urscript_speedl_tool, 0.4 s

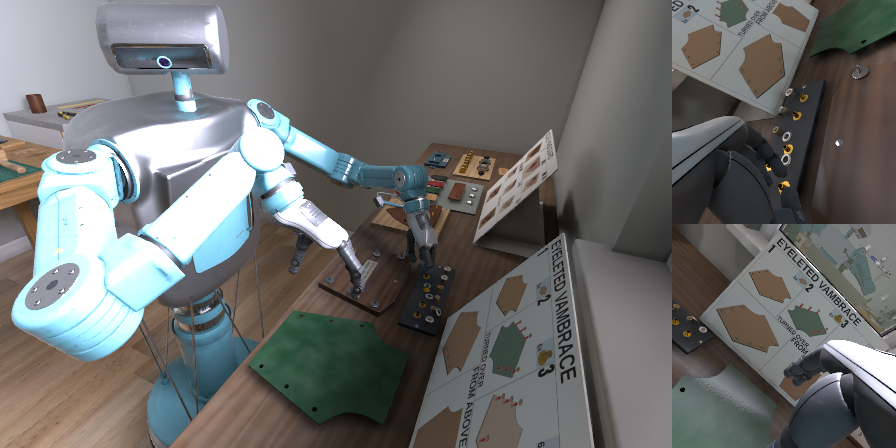R -15 366 473, 0 100 -1, 90 -1 -43, 96, tips 15 -12 123, 21 106 124, 4 106 125. L 212 534 740, -1 100 1, -37 -1 93, 6, tips 18 -32 107, 18 -62 108, 7 -43 74. Base. Camera 569, 1 49 87, 100 -1 0

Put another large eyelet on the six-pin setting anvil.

speedl(in_tool([0.000, 0.000, 0.000, 0.00, 0.00, 0.00]), a=5) # right
rq_move(0) # right
set_thumb([0.000, 0.000, 0.000]) # right
set_index([0.000, 0.000, 0.000]) # right
set_middle([0.000, 0.000, 0.000]) # right
speedl(in_tool([-0.033, -0.045, 0.047, 0.01, 0.00, 0.00]), a=5) # left
rq_move(239) # left
set_thumb([0.000, 0.000, 0.000]) # left
set_index([0.000, 0.000, 0.000]) # left
set_middle([0.000, 0.000, 0.000]) # left
set_base([0.000, 0.000, 0.000])
